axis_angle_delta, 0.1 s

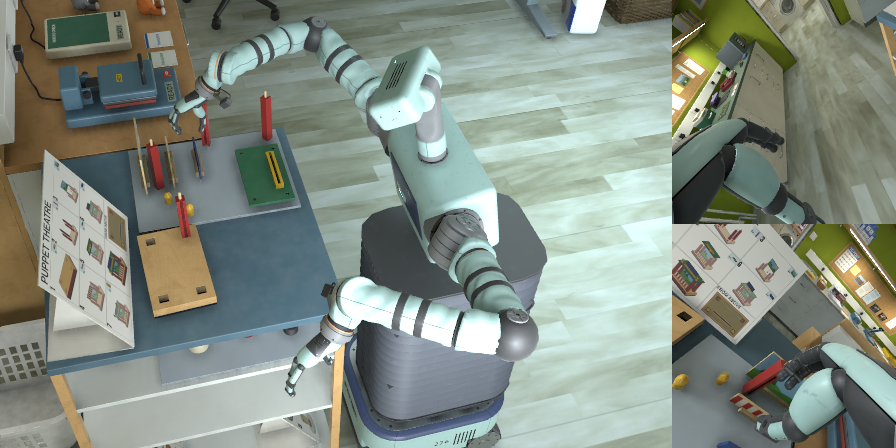R 580 -379 214, 2 2 -100, 99 -14 2, 42, tips 13 12 104, 18 67 105, 3 67 105. L 462 402 203, 0 0 -100, -91 -42 0, 81, tips 13 10 103, 18 -89 104, 3 -90 105. Base. Camera 676 1229 1525, -20 -66 -72, -96 27 3

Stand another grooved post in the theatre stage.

right position: -1.7 -6.0 0.0; rotation: -0.14 0.25 -0.96 2.6; gripper: 4.2; thumb: 0.0 0.0 0.0; index: 0.0 0.0 0.0; middle: 0.0 0.0 0.0
left position: 0.0 0.0 0.0; rotation: 0.97 0.02 0.23 0.1
base: 0.0 0.0 0.0
